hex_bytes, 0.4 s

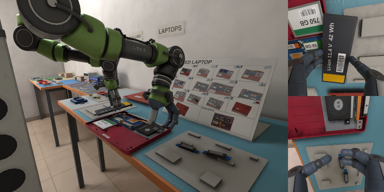R 60 239 483, 12 99 -2, 72 -8 68, 20, tips 0 -18 129, 12 19 130, -12 19 130. L -164 235 779, 8 100 -1, -47 5 88, 65, tips 0 41 145, 12 -41 147, -12 -41 146. Base. Camera 1089, -1 24 97, 100 5 0

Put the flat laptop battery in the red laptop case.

4B58B68778887AB7EED9D80080280D80080080080080080087462E8068437C14509AE800800800800800800800800800800800800
